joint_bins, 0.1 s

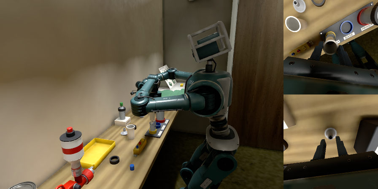R joints 95 39 -107 79 97 -77 39, 541 -240 73, -1 0 -100, 0 -100 0, 29. L joints 86 23 -75 116 -93 98 -133, 372 24 183, 10 -9 -99, -70 -72 -1, 42. Torso joints 400. Base. Camera 66 1090 606, 32 -91 -28, -95 -32 -5

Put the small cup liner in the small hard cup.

128 128 128 128 128 128 128 67 128 128 127 128 127 128 128 96 128 128 128 128
